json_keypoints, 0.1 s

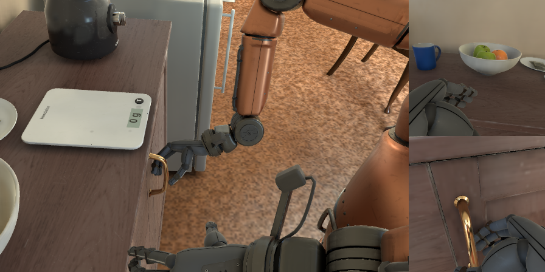R 531 -225 239, 55 60 -58, 74 -68 0, 36, tips 13 15 105, 18 64 105, 3 64 105, -10 64 102. L 526 81 464, 28 -74 -62, -94 -34 -2, 81, tips 13 10 103, 18 -89 104, 3 -89 105, -11 -90 102. Camera 545 310 845, -13 -73 -67, -99 11 7
{"right": {"points": [464.5, -297.1, 308.1, 510.0, -206.0, 238.8, 551.1, -243.8, 238.5], "thumb": [12.9, 15.3, 104.7], "index": [17.7, 63.7, 105.4], "middle": [3.4, 63.6, 105.3], "ring": [-10.4, 64.2, 102.4]}, "left": {"points": [492.4, 168.9, 537.5, 478.9, 63.4, 462.6, 573.4, 98.0, 464.4], "thumb": [12.6, 10.3, 103.3], "index": [17.8, -89.0, 104.3], "middle": [3.3, -89.5, 105.3], "ring": [-10.6, -90.1, 102.1]}}

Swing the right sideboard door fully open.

{"right": {"points": [464.3, -297.3, 308.1, 514.1, -210.1, 238.8, 546.6, -240.0, 238.6], "thumb": [12.9, 22.3, 104.7], "index": [17.7, 58.7, 105.4], "middle": [3.4, 58.6, 105.3], "ring": [-10.4, 59.2, 102.4]}, "left": {"points": [492.3, 168.9, 537.5, 478.9, 63.4, 462.6, 573.3, 98.0, 464.4]}}
